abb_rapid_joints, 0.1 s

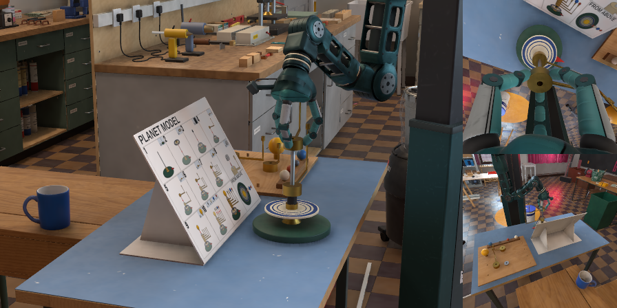R joints -81 0 128 17 -93 158, 99 324 216, 1 -1 -100, 33 -95 2, 37, tips 0 -26 151, 24 14 152, -23 13 152. Torso joints 820. Base. Camera -968 1609 647, 67 -69 -27, -71 -70 0
MoveAbsJ [-81.0,0.2,128.3,17.2,-92.7,158.4], vmax, fine, tool0;
g_MoveTo 36.8;
Set_thumb [0.0,-26.1,151.2];
Set_index [23.8,13.7,151.9];
Set_middle [-23.0,13.3,151.9];
Set_torso [819.7];
Set_base [0.0,0.0,0.0];

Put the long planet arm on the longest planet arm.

MoveAbsJ [-81.4,-1.5,125.7,16.1,-88.2,158.6], vmax, fine, tool0;
g_MoveTo 22.3;
Set_thumb [0.0,-17.8,147.7];
Set_index [8.9,4.8,145.0];
Set_middle [-8.3,4.5,144.7];
Set_base [-0.1,0.0,0.0];
